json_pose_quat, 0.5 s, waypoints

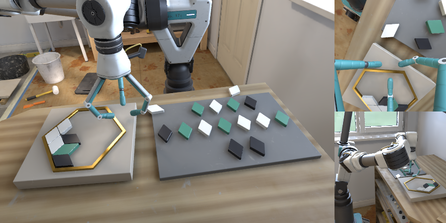R 499 -198 41, 0 -1 -100, 100 8 0, 49, tips 0 -31 169, 26 15 169, -27 16 169. Base. Camera 994 -83 458, -77 1 -63, 5 100 -5
{"arm": {"position": [0.499, -0.198, 0.041], "rotation": [0.005, 0.679, 0.734, -0.002], "gripper": 0.049, "thumb": [0.000, -0.031, 0.169], "index": [0.026, 0.015, 0.169], "middle": [-0.027, 0.016, 0.169]}, "base": [0.000, 0.000, 0.000]}

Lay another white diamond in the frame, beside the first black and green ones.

{"arm": {"position": [0.446, -0.111, 0.016], "rotation": [0.000, 0.655, 0.755, -0.002], "gripper": 0.048, "thumb": [0.000, -0.030, 0.168], "middle": [-0.028, 0.016, 0.169]}}
